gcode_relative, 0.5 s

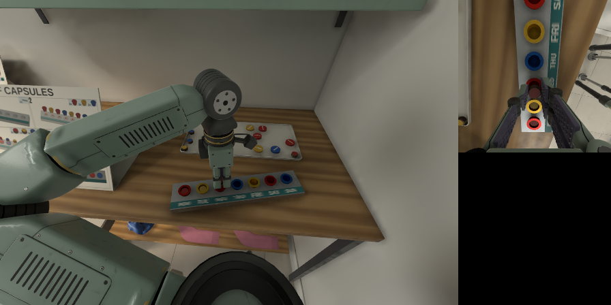R 512 60 873, 1 0 -100, -97 -24 -1, 22. Base. Head 6 45. Camera 237 9 1247, 71 8 -70, 11 -99 0

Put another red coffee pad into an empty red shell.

G91 G1 X1.2 Y0.1 Z-15.9 A0.0 B0.0 C0.0 S0.0
